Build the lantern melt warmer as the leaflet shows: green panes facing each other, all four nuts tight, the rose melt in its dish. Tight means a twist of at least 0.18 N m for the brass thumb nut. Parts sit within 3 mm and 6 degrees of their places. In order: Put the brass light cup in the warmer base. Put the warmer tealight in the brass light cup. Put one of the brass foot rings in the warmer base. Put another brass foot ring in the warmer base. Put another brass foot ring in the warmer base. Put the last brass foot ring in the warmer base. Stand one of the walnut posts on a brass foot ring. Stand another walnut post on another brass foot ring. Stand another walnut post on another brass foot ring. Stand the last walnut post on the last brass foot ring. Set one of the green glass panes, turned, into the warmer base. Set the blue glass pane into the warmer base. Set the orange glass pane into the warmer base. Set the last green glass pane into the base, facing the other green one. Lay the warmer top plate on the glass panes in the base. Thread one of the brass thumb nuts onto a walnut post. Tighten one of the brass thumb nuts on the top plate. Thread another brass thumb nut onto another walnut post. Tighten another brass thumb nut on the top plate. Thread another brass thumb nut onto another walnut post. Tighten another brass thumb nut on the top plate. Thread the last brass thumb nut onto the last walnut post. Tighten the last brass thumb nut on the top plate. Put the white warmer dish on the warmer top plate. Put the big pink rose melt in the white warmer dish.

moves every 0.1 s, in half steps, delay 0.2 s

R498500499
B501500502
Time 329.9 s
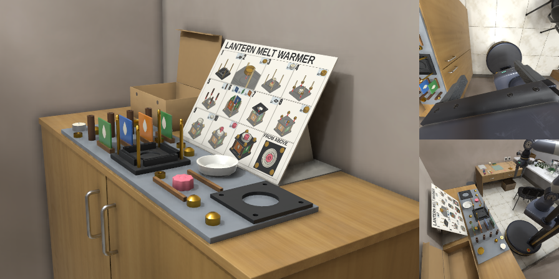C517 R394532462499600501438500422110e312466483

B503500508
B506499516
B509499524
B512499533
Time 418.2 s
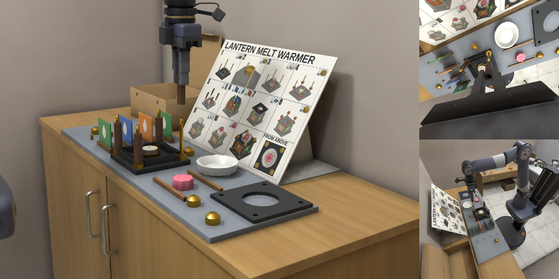C517 R486555538499600500547501412018e410475506

hold
R498518499
R498536499
R498540499
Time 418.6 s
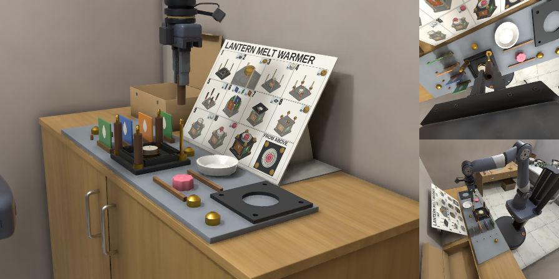C517 R486556538499600500547501412018e410475506

R500532500
R498528499
R498530499
R498546499
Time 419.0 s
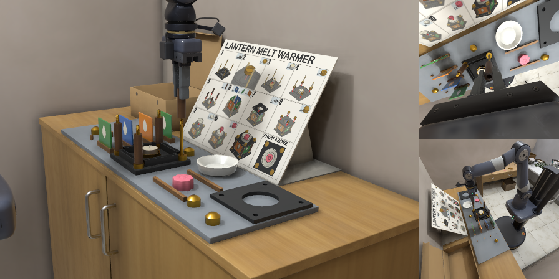C517 R486563538499600500547501412018e412476506

R501562498
R501568498
R500562500
R498548499
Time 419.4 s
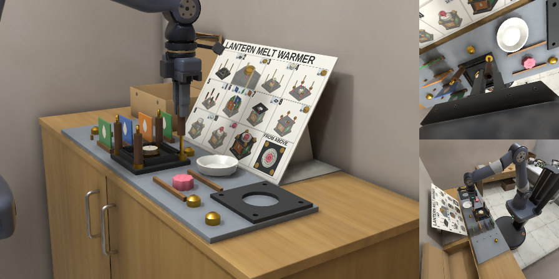C517 R486576538499600500547501412018e416479508

R498532499
R498518499500500500504
R498508499500500500514
R498504499
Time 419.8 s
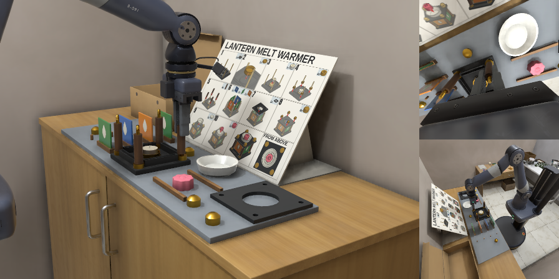C517 R486584538499600500547500412017e419481510

hold
hold
hold
R501498498
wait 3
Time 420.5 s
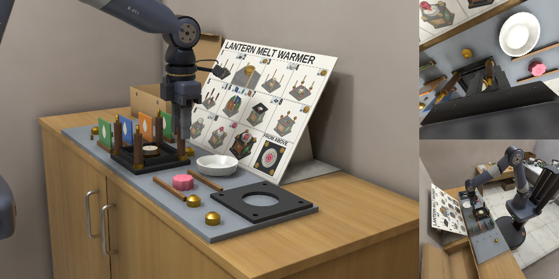C517 R486585538499600500547500412031e419481510

R498476499
R496450500500502500500
R479430509501518498500
R455426520500540500489
R423442539500568500500
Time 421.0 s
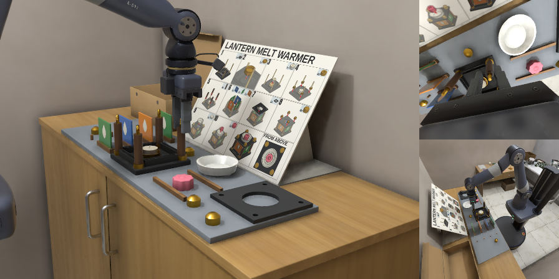C517 R485578539499600500545500411031e415478508

R397466554500590500500
R386486560502602501500
R389504557502606501500
R388518559502606501500
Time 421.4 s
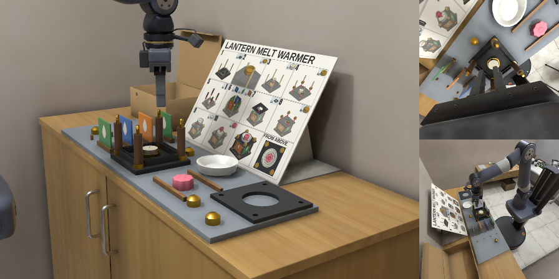C517 R467567549500600500491500400020e400472508

R391526558502598501500
R411530547502574501500
R433532535502548501500
R461528520502526501500
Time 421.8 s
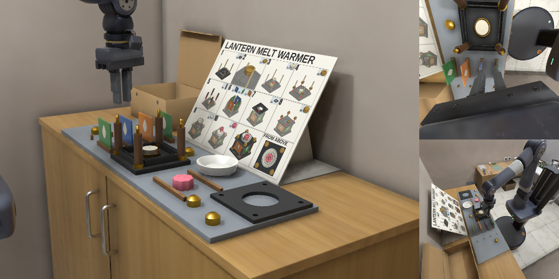C517 R444571561500600500426500432020e391470509

R482520507
R493510501502502501500
hold
R501500498
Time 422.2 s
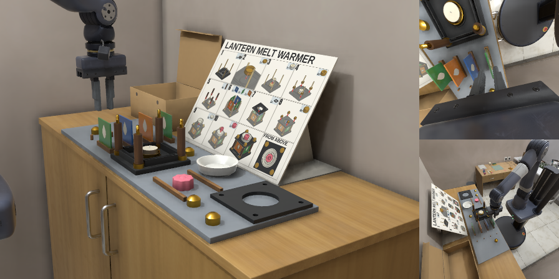C517 R437577565500600500416500446020e391470511

hold
hold
hold
R500520500
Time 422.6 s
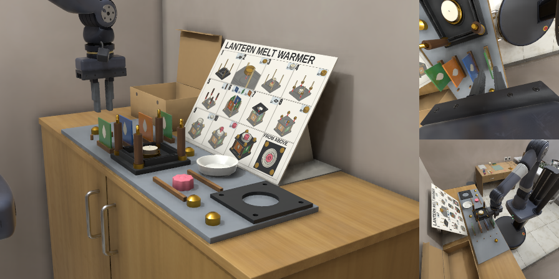C517 R436577565500600500416500446020e391470511

R500540500500502500500
R498546499
R499536497500500500500
R501526498
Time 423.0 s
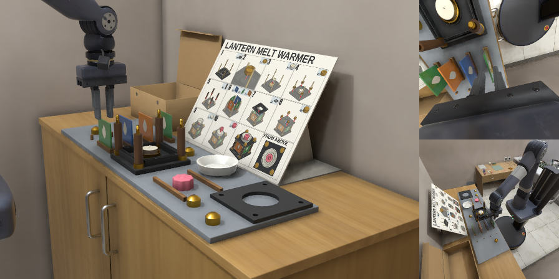C517 R436584565500600500416500447020e394472514

R501516498
hold
hold
R501500498500500500480
